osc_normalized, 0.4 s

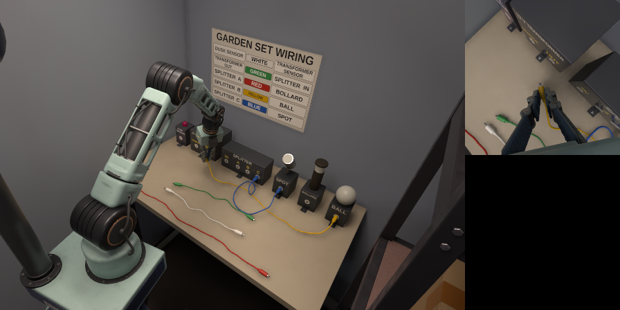R 626 51 81, 18 20 -96, 76 -65 1, 12. Base. Camera -257 -420 857, 74 29 -60, 40 -91 6

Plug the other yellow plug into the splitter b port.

[-0.074, -0.289, -0.002, -0.004, 0.002, -0.461, 1.00, 0.000, 0.000, 0.000]
